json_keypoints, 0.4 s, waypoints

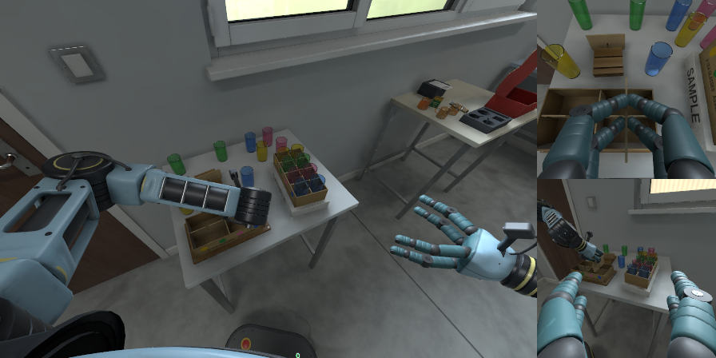R 371 -248 264, 57 79 -22, 81 -58 -2, 112, tips 19 -66 131, 19 66 131, -19 66 131, -19 -66 131. L 459 160 129, 53 37 -76, 58 -81 1, 0, tips 19 7 128, 19 -4 126, -19 -7 130, -19 6 130. Base. Camera 130 12 628, 65 11 -75, 16 -99 0
{"right": {"points": [302.5, -343.2, 291.0, 317.2, -209.6, 265.5, 424.0, -286.6, 263.3], "thumb": [18.6, -65.9, 131.2], "index": [18.6, 65.7, 131.2], "middle": [-18.6, 65.7, 131.2], "ring": [-18.6, -65.7, 131.2]}, "left": {"points": [395.0, 116.0, 219.9, 464.7, 152.2, 128.6, 453.1, 168.5, 128.4], "thumb": [18.6, 6.6, 127.7], "index": [18.6, -3.5, 126.4], "middle": [-18.6, -6.5, 130.2], "ring": [-18.6, 6.3, 130.4]}, "base": [0.0, 0.0, 0.000]}

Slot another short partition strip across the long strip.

{"right": {"points": [302.6, -343.5, 290.9, 317.3, -209.9, 265.3, 424.1, -286.9, 263.2]}, "left": {"points": [394.9, 115.7, 193.3, 466.5, 149.7, 102.3, 451.9, 170.2, 102.0], "thumb": [18.6, 11.8, 129.9], "index": [18.6, -9.7, 129.4], "middle": [-18.6, -3.6, 129.2], "ring": [-18.6, 4.2, 129.4]}, "base": [-0.2, 0.0, 0.000]}
